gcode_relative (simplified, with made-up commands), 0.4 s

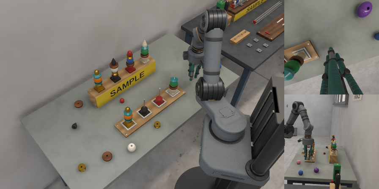R 234 -412 919, 0 0 -100, -22 -98 0, 25. Base. Camera 276 707 2027, 14 -63 -76, -98 -22 0

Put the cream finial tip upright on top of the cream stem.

G91 G1 X14.8 Y14.1 Z40.7 A-0.5 B0.0 C14.9 S20.3
